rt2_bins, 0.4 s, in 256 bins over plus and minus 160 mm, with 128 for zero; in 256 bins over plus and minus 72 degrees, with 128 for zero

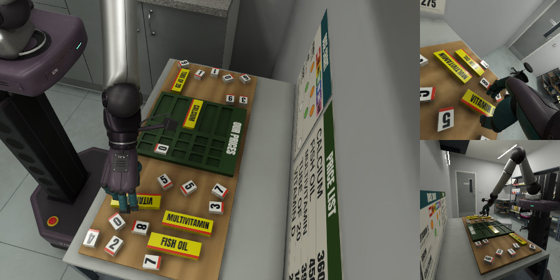R 439 -247 55, 0 0 -100, 21 -98 0, 47, tips 15 15 124, 24 77 125, 7 78 125, -10 40 66, -21 39 60. Base. Camera 642 -515 682, -8 61 -79, 97 22 7

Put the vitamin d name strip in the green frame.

0 128 128 110 128 128 128 134 128 130 128 128 126 128 128 126 128 128 128 128 128 128 128 128 128 128
